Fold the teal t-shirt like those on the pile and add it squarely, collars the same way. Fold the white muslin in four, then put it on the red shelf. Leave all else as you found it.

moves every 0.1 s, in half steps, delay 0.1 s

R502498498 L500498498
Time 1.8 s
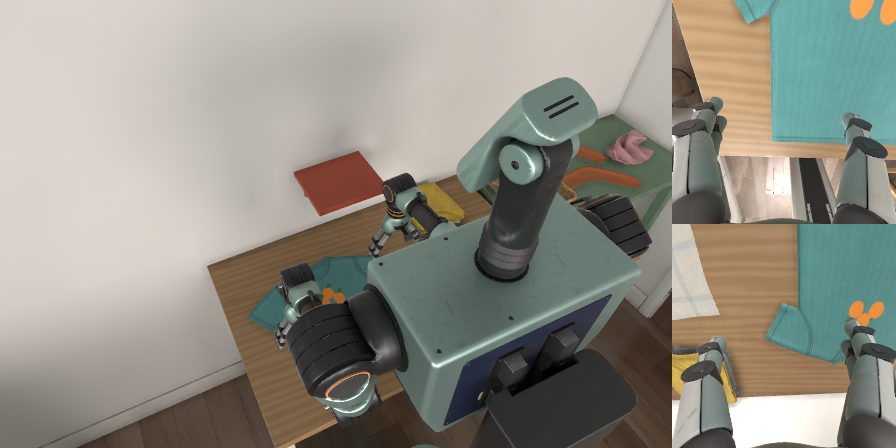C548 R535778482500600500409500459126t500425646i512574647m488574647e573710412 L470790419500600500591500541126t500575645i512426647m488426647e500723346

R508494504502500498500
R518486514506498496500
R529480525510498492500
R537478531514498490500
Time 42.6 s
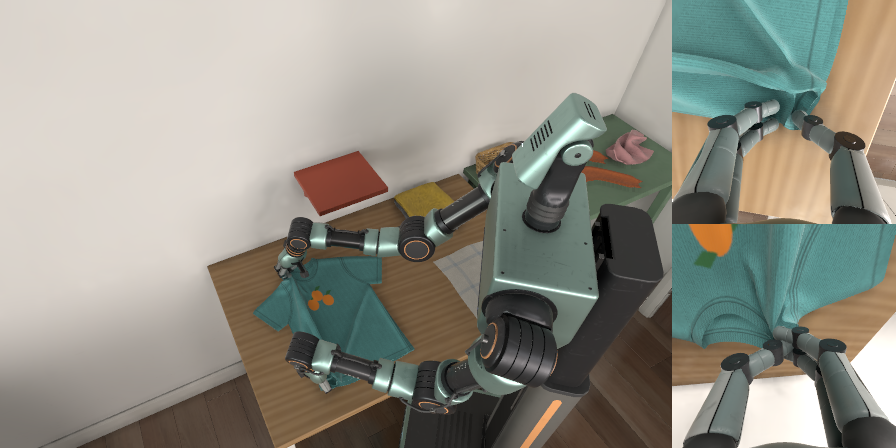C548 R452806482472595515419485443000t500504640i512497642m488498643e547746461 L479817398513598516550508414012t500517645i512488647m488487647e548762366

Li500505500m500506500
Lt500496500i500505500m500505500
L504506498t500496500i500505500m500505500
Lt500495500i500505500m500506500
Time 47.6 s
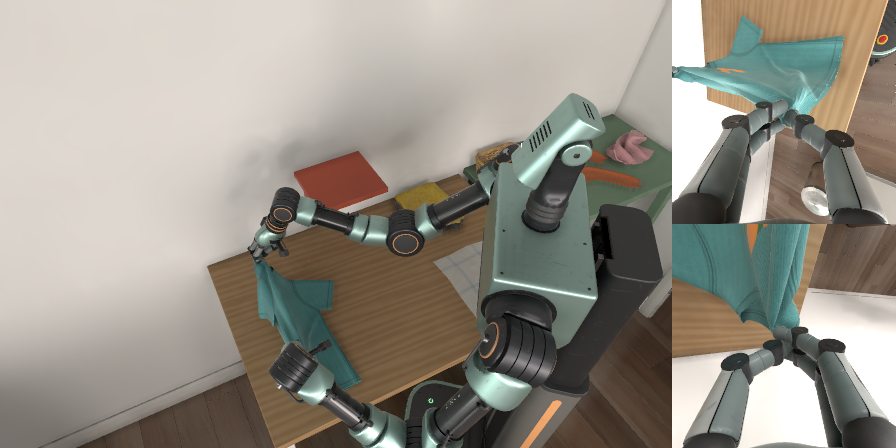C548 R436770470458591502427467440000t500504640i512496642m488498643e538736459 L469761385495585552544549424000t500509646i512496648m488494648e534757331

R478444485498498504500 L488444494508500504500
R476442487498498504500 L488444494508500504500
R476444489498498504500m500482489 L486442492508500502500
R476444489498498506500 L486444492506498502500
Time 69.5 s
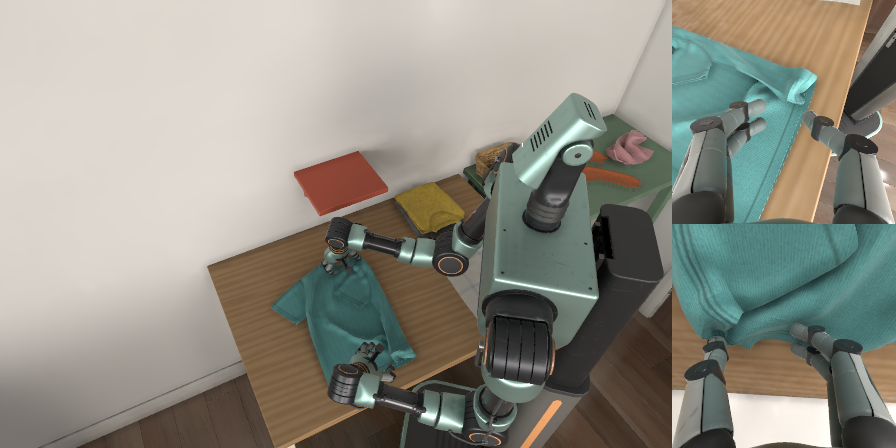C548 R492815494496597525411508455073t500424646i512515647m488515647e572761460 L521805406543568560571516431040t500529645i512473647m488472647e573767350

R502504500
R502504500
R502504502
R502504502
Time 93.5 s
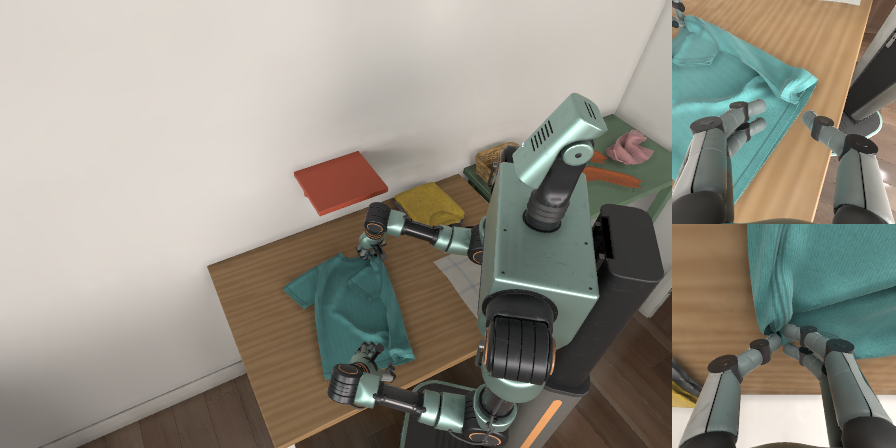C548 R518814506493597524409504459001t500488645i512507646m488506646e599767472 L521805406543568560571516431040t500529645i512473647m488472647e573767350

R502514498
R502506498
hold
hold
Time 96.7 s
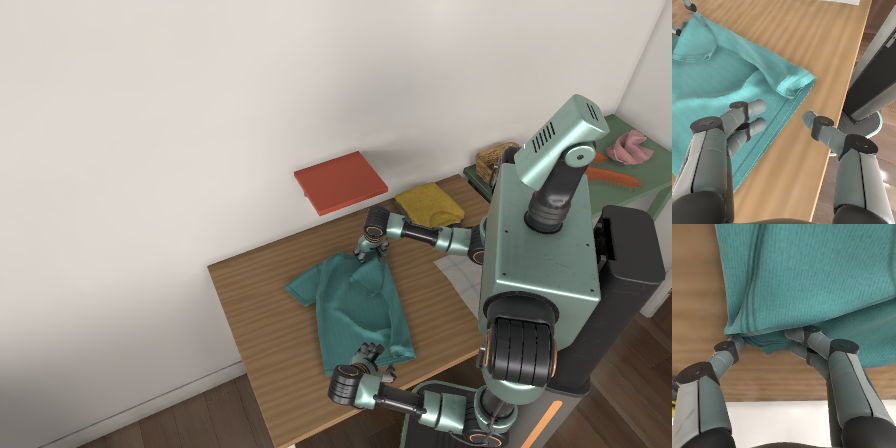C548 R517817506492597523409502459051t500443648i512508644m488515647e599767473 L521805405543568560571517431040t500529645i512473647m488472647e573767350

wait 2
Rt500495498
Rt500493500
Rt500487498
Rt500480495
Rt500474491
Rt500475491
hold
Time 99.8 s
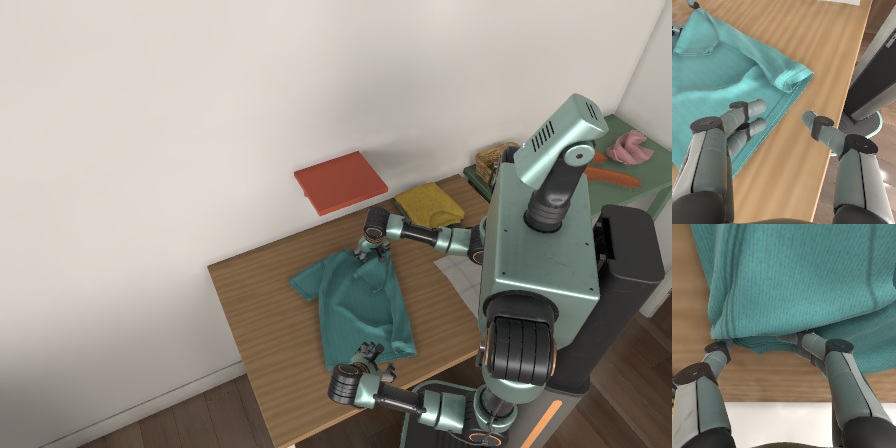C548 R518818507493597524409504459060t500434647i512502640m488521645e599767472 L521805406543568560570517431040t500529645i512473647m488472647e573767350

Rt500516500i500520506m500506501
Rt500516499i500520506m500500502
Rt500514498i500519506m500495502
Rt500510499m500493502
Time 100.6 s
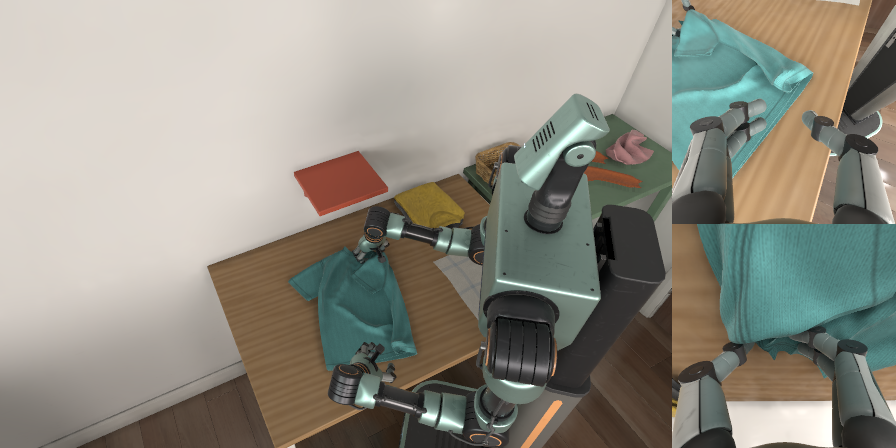C548 R518818506492597524409503459043t500458646i512513642m488523648e599767472 L521805405543568560571517431040t500529645i512473647m488472647e573767350

Rm500495498
Rm500502497
R502500502500500500500t500506500i500514505m500511500
R510502504500500498500t500512500
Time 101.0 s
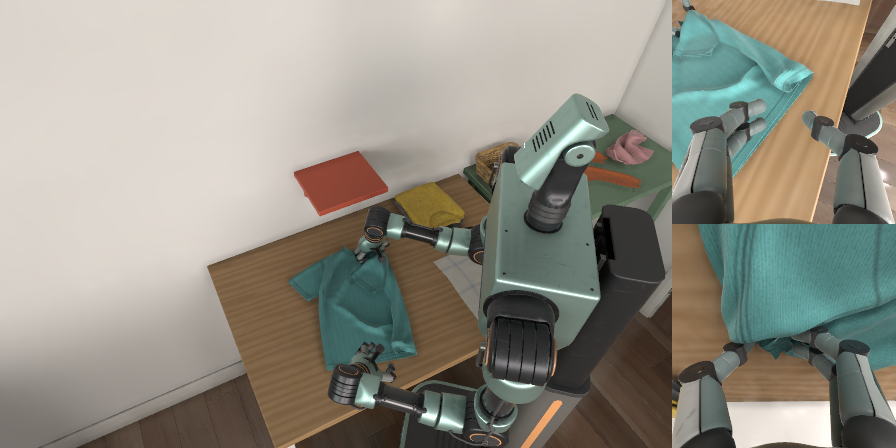C548 R518818506492597524409503459041t500458646i512514642m488518646e599767472 L521805405543568560571517431040t500529645i512473647m488472647e573767350

R516504506500502498500t500512500m500508501
R522496509500506498500t500505499i500498502m500492499
R522490513500512500500t500512496i500487498m500481495
R518486516500522506500t500514495i500481496m500478494
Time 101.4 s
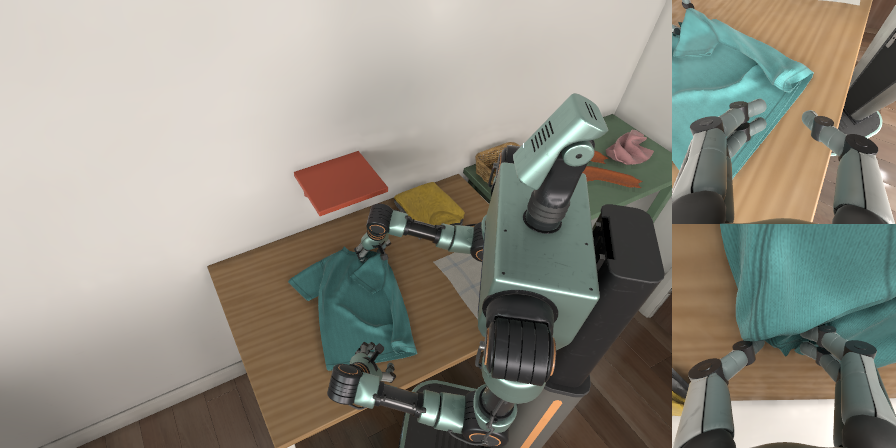C548 R521817508493597524408503462037t500469645i512523646m488523646e601766474 L521805406543568560571516431040t500529645i512473647m488472647e573767350

R514482516500530510500t500509498i500488498m500487497
R512484514498534512500t500502500m500495500
R510486510498536512500t500497502i500499502m500499502
R506486510498536512500t500493503i500508503m500508504
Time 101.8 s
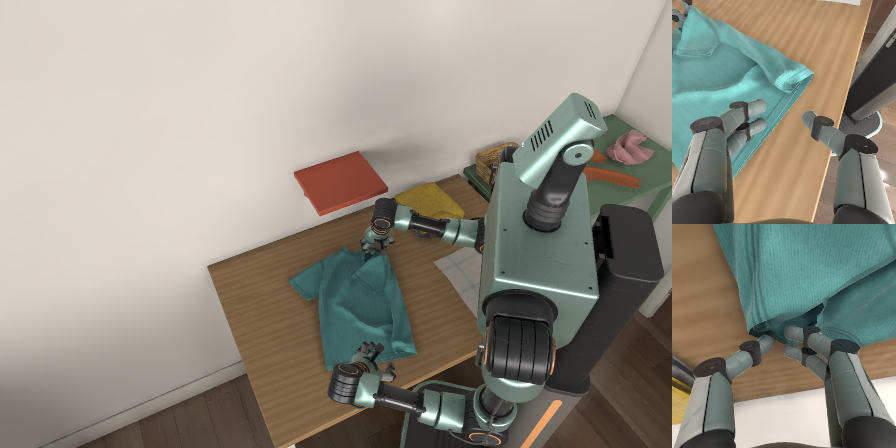C548 R523814511491597524402495483011t500479642i512508643m488507643e605765479 L521805406543568560571516431040t500529645i512473647m488472647e573767350

R504488510498534512500t500492503i500520503m500521503
R504490510498534512500t500494502
R506492508498534512500
R506490508500536512500
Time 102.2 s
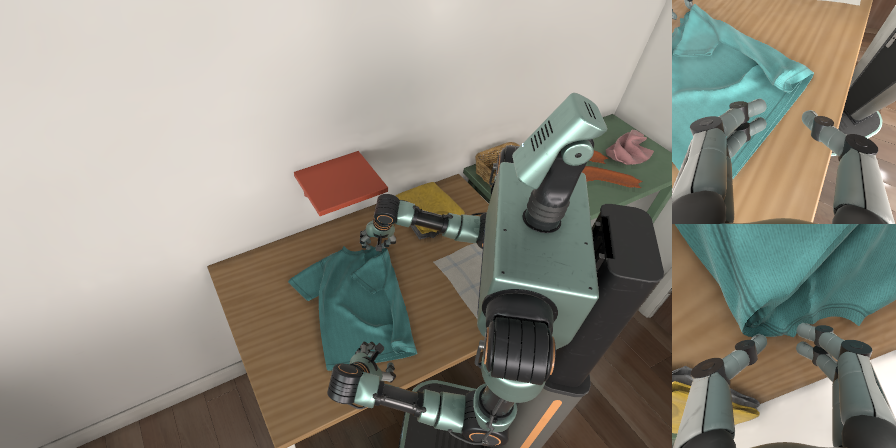C548 R524812514489596525401487509035t500472645i512524647m488524646e607765482 L521805406543568560571516431040t500529645i512473647m488472647e573767350

R506492508500536512500
R506494508498534512500
R506494508498534512500
R506494508498534512500
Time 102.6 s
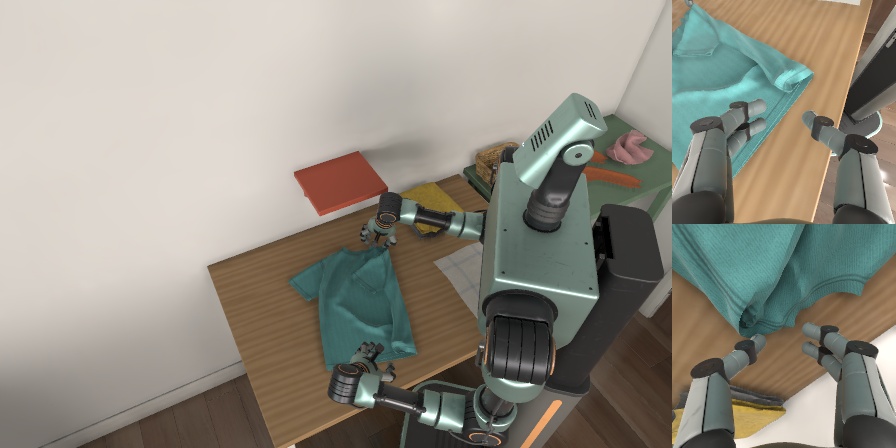C548 R525810516488596527409478535039t500471646i512528647m488528646e609764484 L521805406543568560571516431040t500529645i512473647m488472647e573767350

R506494506498536512500
R508494504498534512500
R508496504498536512500
R508496506500534512500
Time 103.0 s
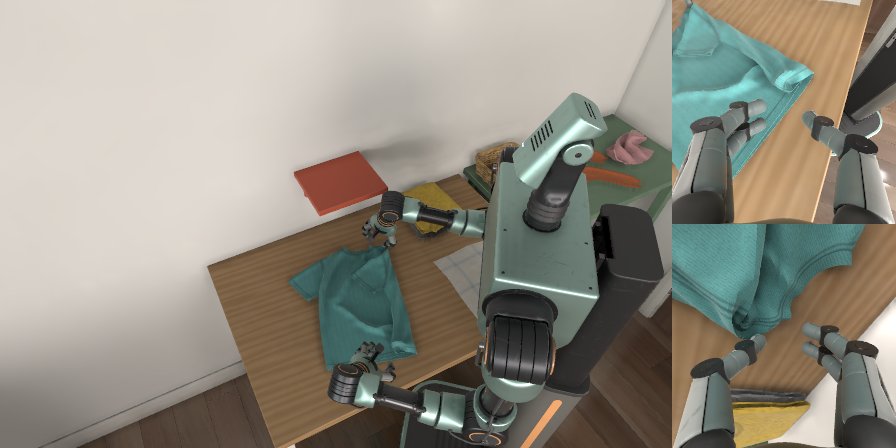C548 R526809517486595529423472557040t500471646i512528647m488528646e611763486 L521805406543568560571516431040t500529645i512473647m488472647e573767350

R508496506500536512500
R508496504498534512500
R510498504498534512500
R510498502498534512500
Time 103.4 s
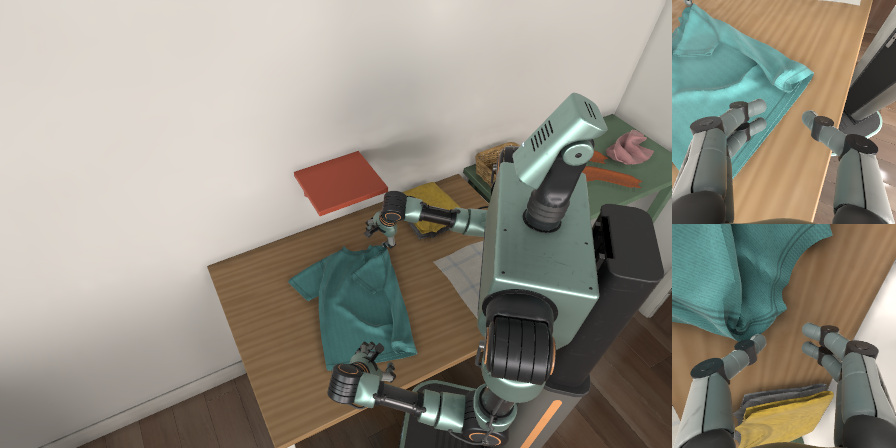C548 R527809519486594531443467575040t500471646i512528647m488528646e613763487 L521805406543568560571516431040t500529645i512473647m488472647e573767350

R508498502498534512500
R508496502500532510500
R508498500500528508500
R508498500498522506500
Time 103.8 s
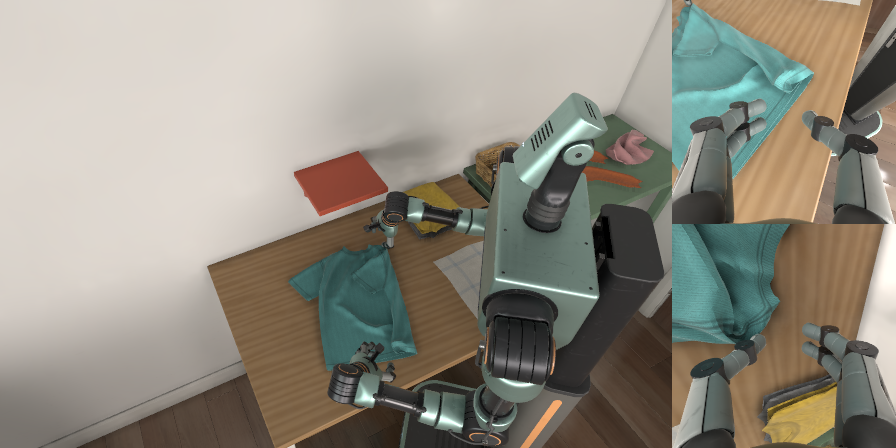C548 R529809519486593533467464587040t500471646i512528647m488528646e615762487 L521805406543568560571516431040t500529645i512473647m488472647e573767350

R506498500498514504500
hold
hold
hold
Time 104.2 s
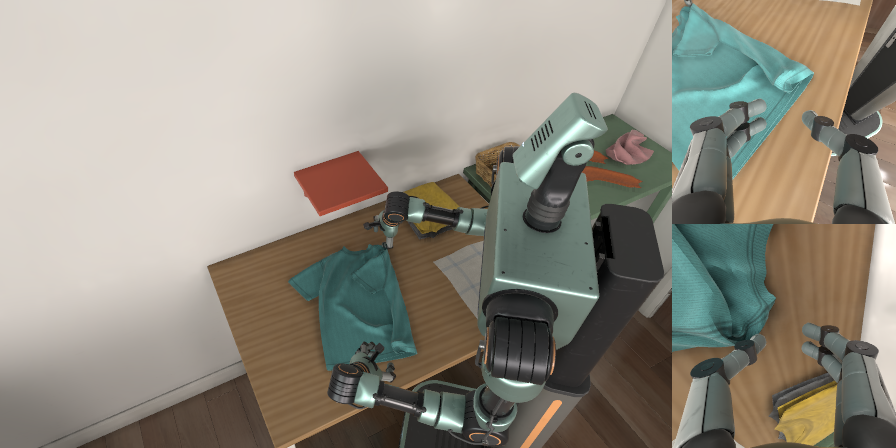C548 R530809520487593534475464590040t500471646i512528647m488528646e615762487 L521805406543568560571516431040t500529645i512473647m488472647e573767350

hold
hold
R500498496
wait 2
R500492498502500502500
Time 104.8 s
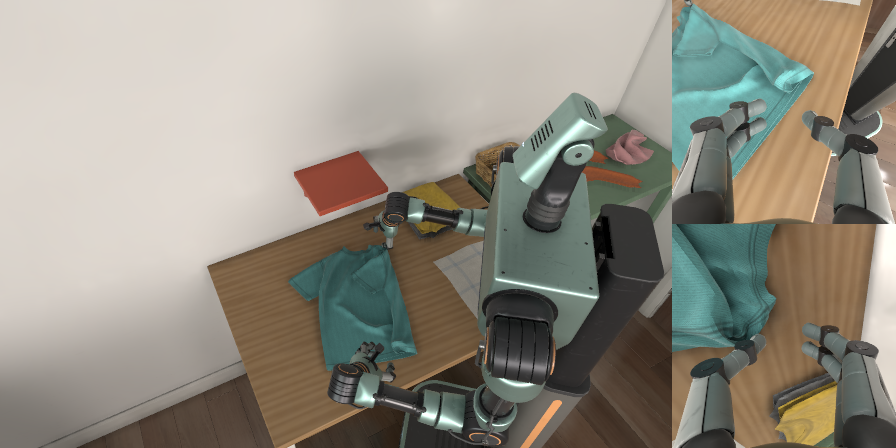C548 R529809519487593533475464590040t500471646i512528647m488528646e615762487 L521805406543568560571516431040t500529645i512473647m488472647e573767350

R500486496504500502500
R500482494506500502500
R500478494506500502500
R502478494504500502500
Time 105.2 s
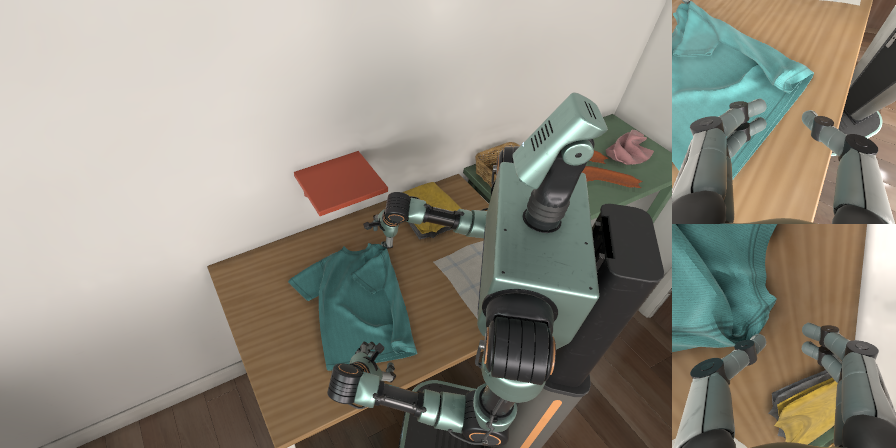C548 R529806519486592536475461589040t500471646i512528647m488528646e615763485 L521805406543568560571516431040t500529645i512473647m488472647e573767350

R500482494504500502500
hold
hold
hold
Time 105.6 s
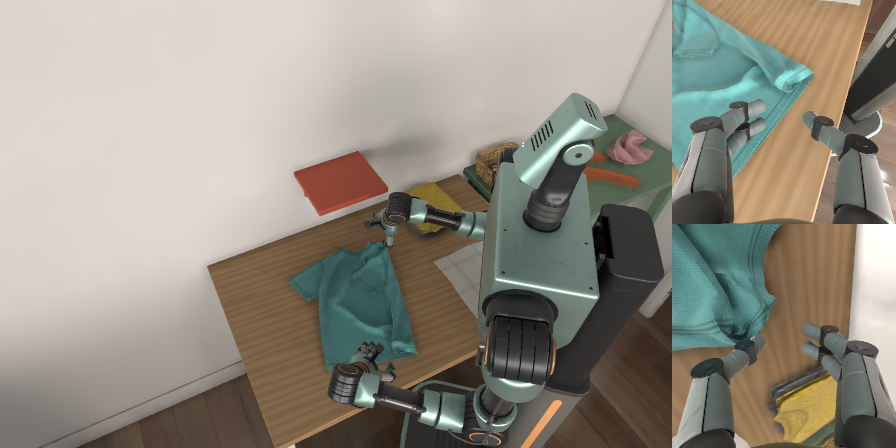C548 R529803518485591538476459588040t500471646i512528647m488528646e615763484 L521805406543568560571516431040t500529645i512473647m488472647e573767350

hold
R502500500498498506500
R504502500494496510500
R506504502490494514500
R506506502488492520500
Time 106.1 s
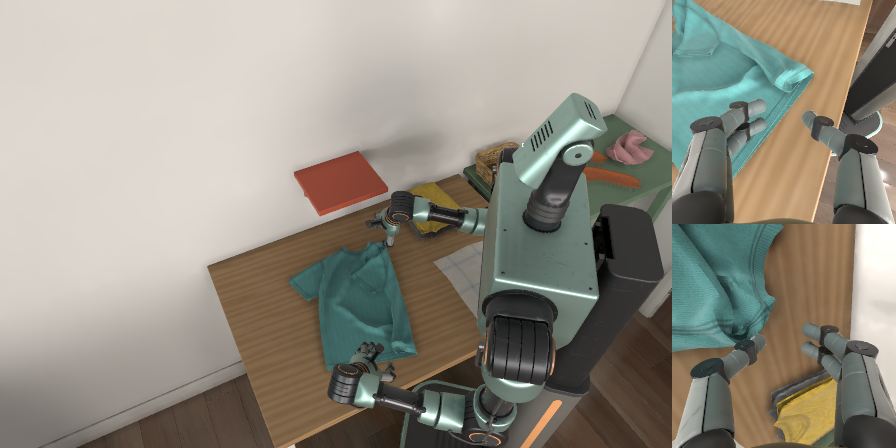C548 R529804518480591535476461589040t500471646i512528647m488528646e618762486 L521805406543568560571516431040t500529645i512473647m488472647e573767350

R504508504485492524500
R504510502481490526500
R504512502481490526500
R506512502481490528500
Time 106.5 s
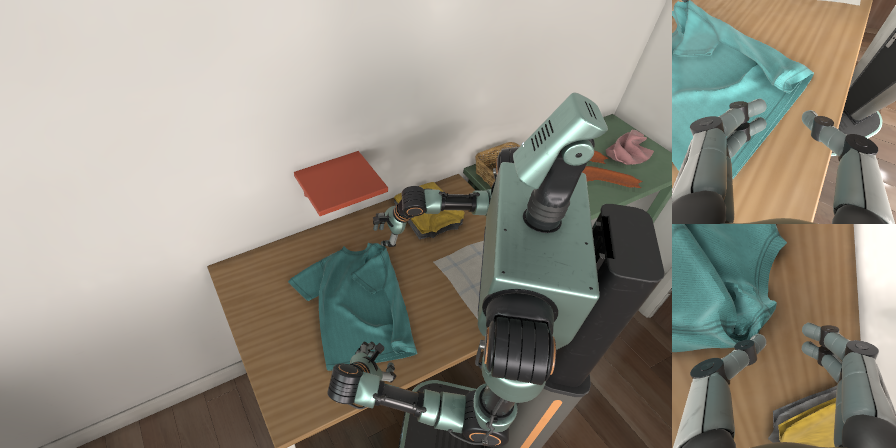C548 R529806519463590523476467591040t500471646i512528647m488528646e629752500 L521805406543568560571516431040t500529645i512473647m488472647e573767350

R504510502481488528500
R504510502481488526500
R504510502483490524500
R504508502485492522500
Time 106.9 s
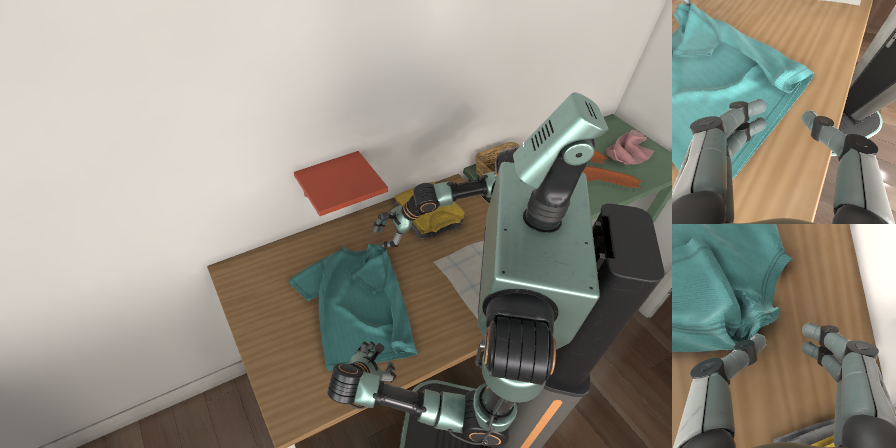C548 R529809519445583507475475593040t500471646i512528647m488528646e637738513 L521805406543568560571516431040t500529645i512473647m488472647e573767350

R502506500488494518500
R502504500492496514500
hold
R502498498500498502500
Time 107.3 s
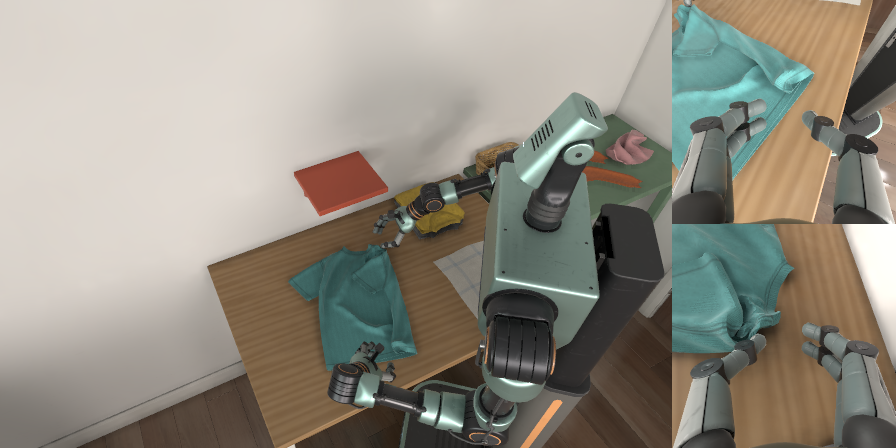C548 R529810519435576499474479594040t500471646i512528647m488528646e639733516 L521805406543568560571516431040t500529645i512473647m488472647e573767350

hold
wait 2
R500498498
R496498496 B499500498
R492498496500498500500 B499500497
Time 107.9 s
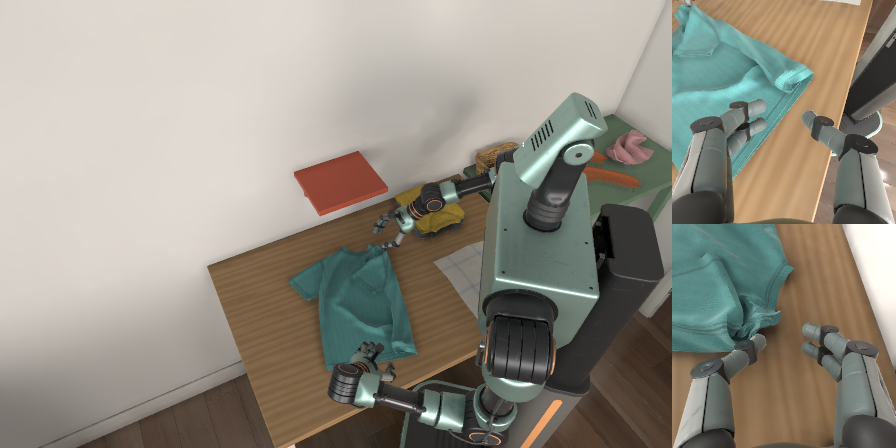C548 R529810519435576498473479594040t500471646i512528647m488528646e639733516 L521805406543568560571516431040t500529645i512473647m488472647e573767350

R490498494 B499500495
R488498494500498500500 B498500494
R484498494500498500500 B497500493
R482498492500496500500 B497500491
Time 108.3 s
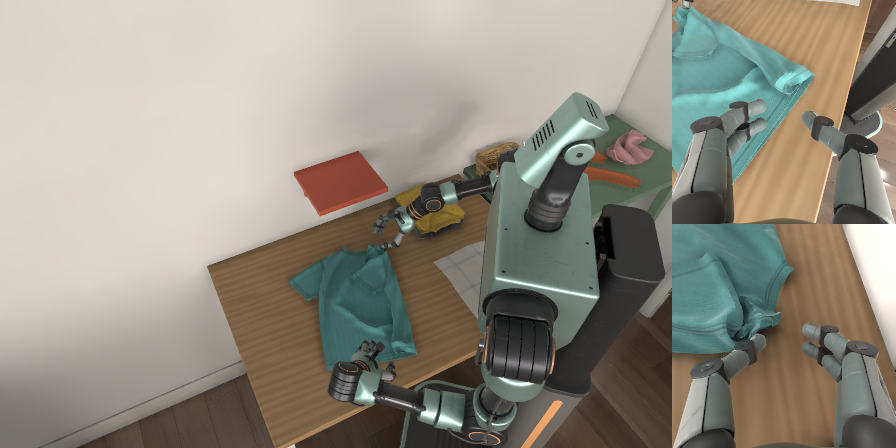C548 R529810519435576498473479594040t500471646i512528647m488528646e640736514 L522805407544568559570516430040t500529645i512473647m488472647e573767350

R478496489500496502500 B497500490
R476498487500496502500 B496500489
R472498487500494500500 B496500487
R470496485500494500500 B496500486
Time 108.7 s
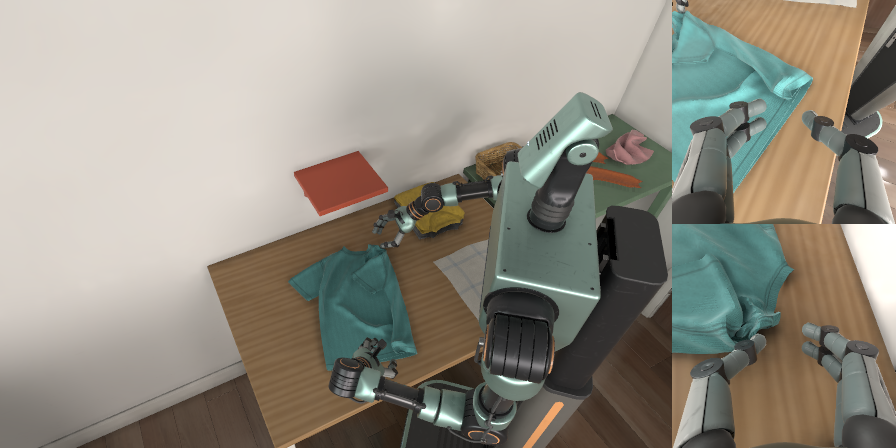C548 R529811519435576498473479594040t500471646i512528647m488528646e642741509 L523805409545568558568516428040t500529645i512473647m488472647e573767351

R468496485500494500500 B495500485
R464498485502494500500 B494500484
R462498485502494500500 B494501483
R462498483500494500500 B495501482
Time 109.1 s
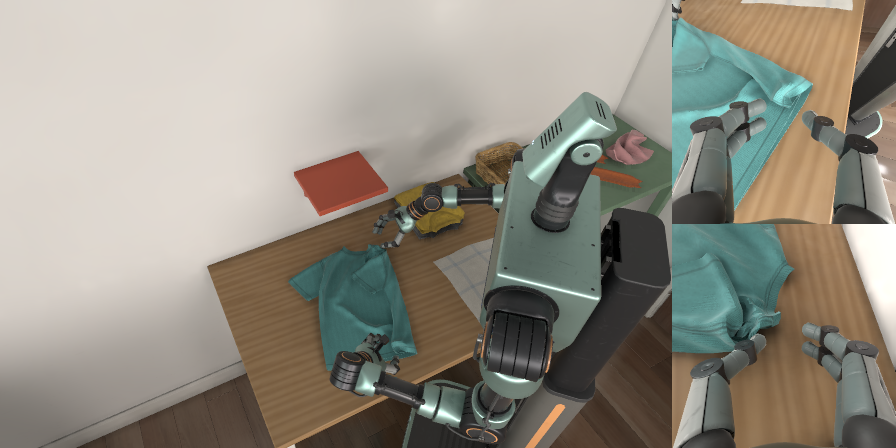C548 R529810519435576498473479594040t500471646i512528647m488528646e643749502 L526805412548568556564516425040t500529645i512473647m488472647e572767352

R458498481500492500500 B494500481
R456498481500492500500 B494500481
R456498483500492500500 B493500480
R452496481500492500500 B493500478
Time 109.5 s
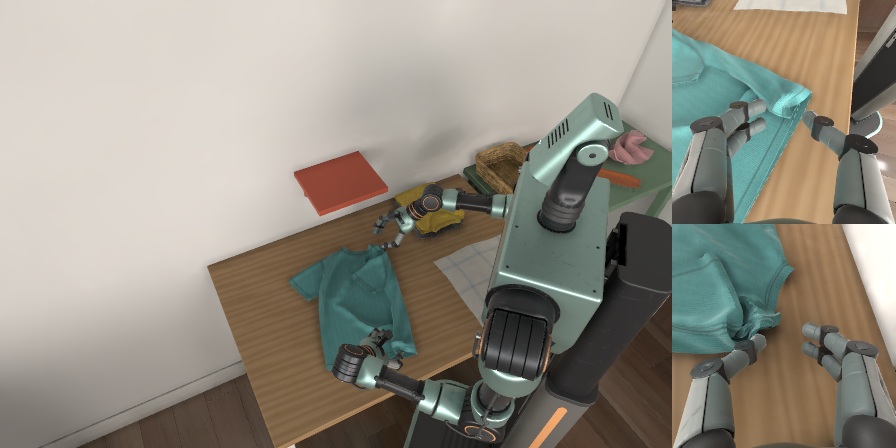C548 R529811519435576498473479594040t500471646i512528647m488528646e641756493 L529805415551568553560516422040t500529645i512473647m488472647e572767353

R451496479500492500500 B493500477
R451496479500490500500 B493500477
R449498479500490500500 B492500477
R447498479500490500500 B492500476
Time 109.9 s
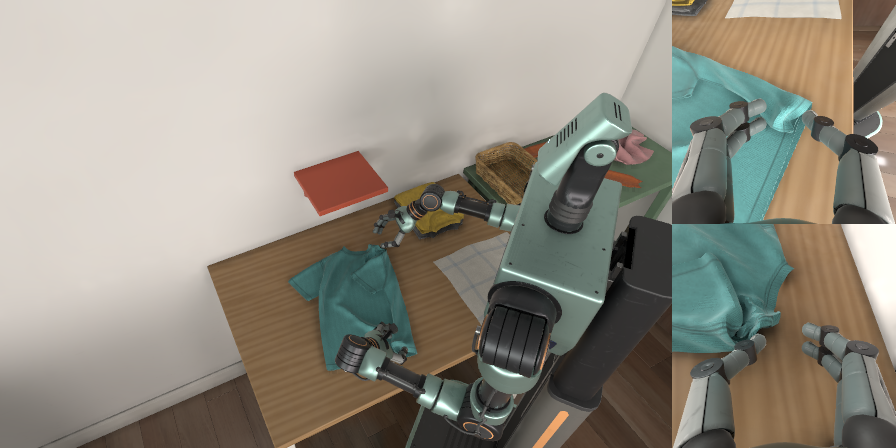C548 R529810520435576498473479594040t500471646i512528647m488528646e638761485 L533805419554568550555516418040t500529645i512473647m488472647e572767354

R447498477502490500500 B492501476
R447498477502490500500 B492501475
R445498477500490500500 B492500475
R445496477500492500500 B492500475
